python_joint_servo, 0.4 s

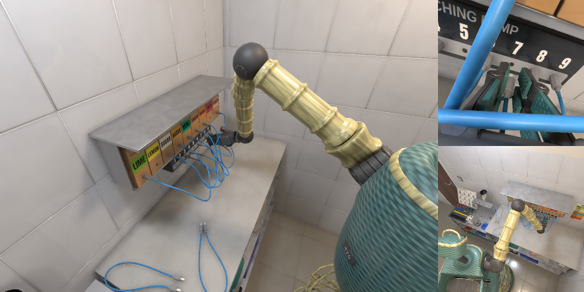R joints 128 17 -42 117 -27 65 -152, 668 -700 244, 86 -33 -38, -36 -93 1, 16. Torso joints 782. Base. Camera 502 318 919, 10 -81 -57, -99 -10 -2
arm.servo_j([2.226, 0.295, -0.725, 2.043, -0.470, 1.133, -2.654])
arm.gripper.move(0.016)
torso.move(0.782)
base.move(0.000, 0.000, 0.000)

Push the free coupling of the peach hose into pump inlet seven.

arm.servo_j([2.225, 0.296, -0.722, 2.040, -0.469, 1.133, -2.654])
arm.gripper.move(0.000)
